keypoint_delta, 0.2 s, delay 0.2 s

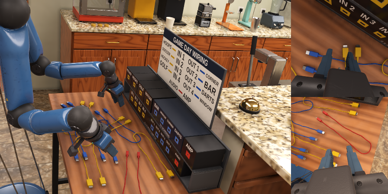R -34 675 913, 41 79 46, 75 0 -66, 34. L -31 767 1450, 31 90 29, 68 0 -73, 34. Base. Camera 1662, 6 44 89, 99 -14 0

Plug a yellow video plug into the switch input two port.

R500500500 L559520453491503509481504498
